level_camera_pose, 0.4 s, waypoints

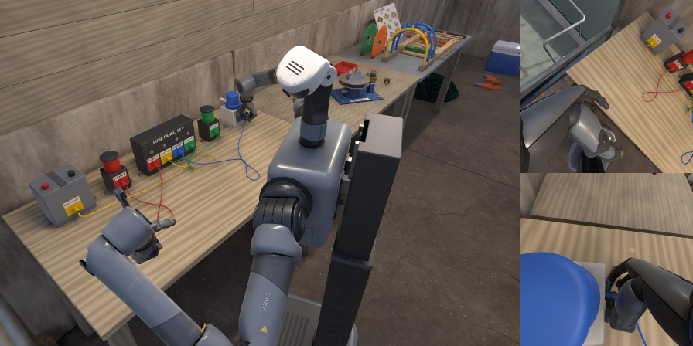R -94 861 1547, -54 84 1, 78 50 36, 0, tips 10 36 105, 25 57 109, 6 45 63, -14 43 56. L -252 657 590, 39 52 76, 66 -73 16, 48, tips 17 -2 124, 28 -90 125, 6 -44 75, -13 -40 66. Base. Camera 898, 0 61 79, 100 0 0
R477715637446584501578550536000t500500500i500500500m500500500r500500500 L437664398539552576566427516048t500500500i500500500m500500500r500500500 B500500500

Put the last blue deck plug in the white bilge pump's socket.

R478715636445583501578551537000i500501500m500500499 L436664398539552576566427516049t500499500 B500500502
